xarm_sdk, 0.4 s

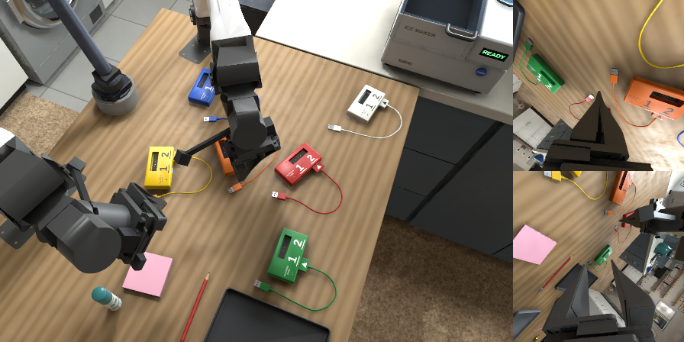R 346 -218 1051, 39 53 -75, 3 81 59, 42. L 395 -39 947, 34 -9 -93, -71 62 -32, 0. Camera 622 -347 1680, -25 41 -88, 84 55 2
right.set_servo_cartesian([345.7, -218.2, 1050.6, 142.0, 17.8, 164.7])
right.set_gripper_position(471)
left.set_servo_cartesian([394.8, -39.4, 947.4, -161.1, 8.8, -128.2])
left.set_gripper_position(0)

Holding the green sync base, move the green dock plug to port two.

right.set_servo_cartesian([433.5, -258.7, 1061.7, 154.9, 23.4, 173.1])
left.set_servo_cartesian([472.9, -59.4, 945.9, -154.8, 5.8, -123.8])
